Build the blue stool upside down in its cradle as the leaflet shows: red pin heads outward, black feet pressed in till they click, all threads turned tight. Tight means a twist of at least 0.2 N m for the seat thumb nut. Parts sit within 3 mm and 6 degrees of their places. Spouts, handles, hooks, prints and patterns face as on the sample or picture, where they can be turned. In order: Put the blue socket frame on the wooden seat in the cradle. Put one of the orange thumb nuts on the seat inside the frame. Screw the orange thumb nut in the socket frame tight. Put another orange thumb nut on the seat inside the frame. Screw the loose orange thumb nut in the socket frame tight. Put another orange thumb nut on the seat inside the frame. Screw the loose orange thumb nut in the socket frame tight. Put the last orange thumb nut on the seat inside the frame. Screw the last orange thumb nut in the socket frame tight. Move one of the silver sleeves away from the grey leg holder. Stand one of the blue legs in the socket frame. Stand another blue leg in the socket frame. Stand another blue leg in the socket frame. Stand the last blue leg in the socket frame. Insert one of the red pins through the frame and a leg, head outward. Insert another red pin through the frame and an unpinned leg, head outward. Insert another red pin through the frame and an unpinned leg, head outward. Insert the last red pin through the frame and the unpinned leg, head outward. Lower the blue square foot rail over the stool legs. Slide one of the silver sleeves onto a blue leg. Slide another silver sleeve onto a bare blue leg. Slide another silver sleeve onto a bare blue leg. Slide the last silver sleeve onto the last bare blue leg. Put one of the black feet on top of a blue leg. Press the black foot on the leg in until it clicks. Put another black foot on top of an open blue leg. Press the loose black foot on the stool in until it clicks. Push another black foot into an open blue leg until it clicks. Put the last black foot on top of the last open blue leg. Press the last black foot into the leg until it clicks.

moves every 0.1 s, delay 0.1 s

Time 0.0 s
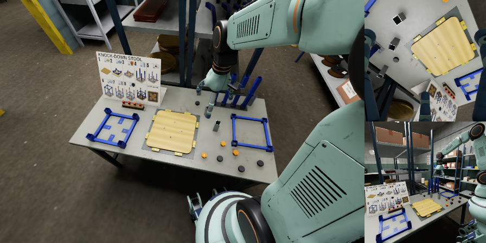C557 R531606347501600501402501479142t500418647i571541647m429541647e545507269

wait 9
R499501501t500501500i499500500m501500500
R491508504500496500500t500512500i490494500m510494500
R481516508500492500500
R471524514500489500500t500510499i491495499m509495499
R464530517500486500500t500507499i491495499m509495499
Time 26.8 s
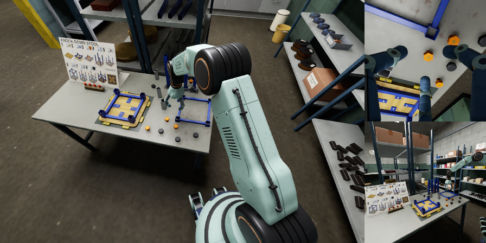C557 R490658387496600499467497406059t500463646i532518646m467519647e521549319

B505477500
B507473499
B508470499
B508467500
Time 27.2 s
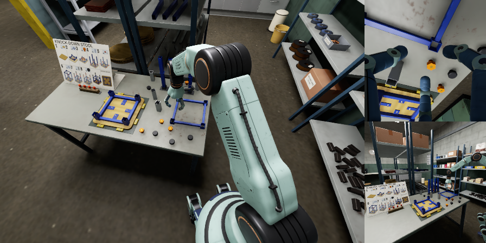C557 R490658387496600499467497406059t500463646i532518646m467519647e521550319

B508465500
B509464500
B509464500
B508466500
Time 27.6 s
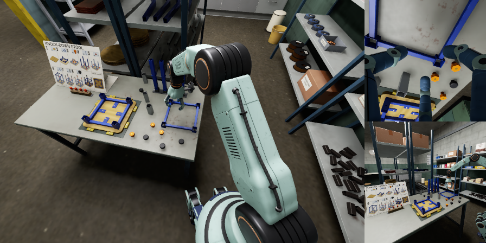C557 R490658386496600498467497406059t500463646i532518646m467519647e520550319

B508468499
B507470499
B507474500
B506479500
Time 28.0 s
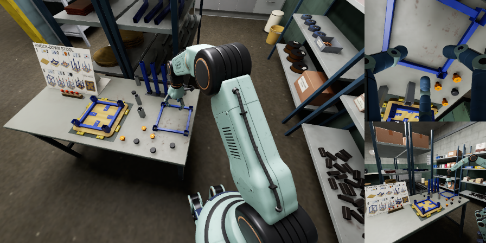C557 R490658386496600498467497406059t500463646i532518646m467519647e520550319

B504484500
B502489500
hold
B504496500
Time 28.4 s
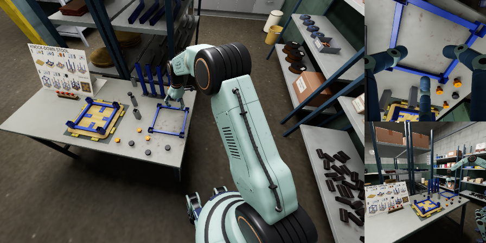C557 R490658386496600498467497406059t500463646i532518646m467519647e520550319

B513493500
B525486500
B537479500
B546473500
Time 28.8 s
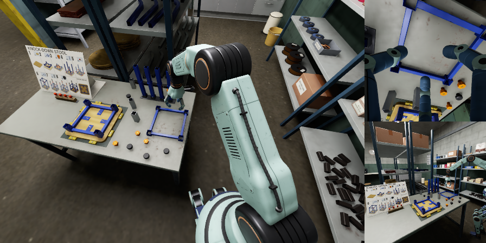C556 R490657387496600499467498406059t500463646i532518646m467519647e521550320

B551470500
B553469500
B553469500
B549471500
